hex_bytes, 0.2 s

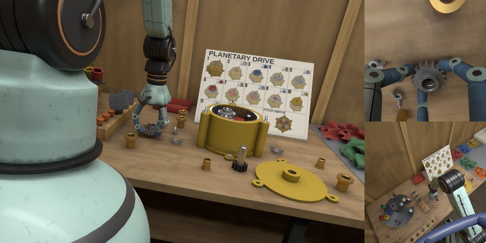R -57 317 746, 0 100 0, -67 0 74, 48, tips 0 -27 144, 32 14 146, -32 12 146. Base. Camera 342, 4 35 94, 99 -12 0

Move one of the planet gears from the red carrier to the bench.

80980086F80980E807C438007DB81188F81983376F820838800800800
